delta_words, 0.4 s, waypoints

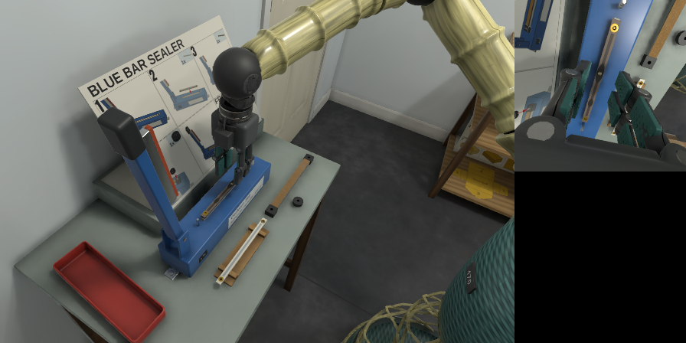R -13 528 513, -1 100 -2, 86 0 -51, 36. Camera 657, 6 72 69, 100 -8 0

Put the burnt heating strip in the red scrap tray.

R right 13 down 19 away 25 tipnear 21 tipleft 13
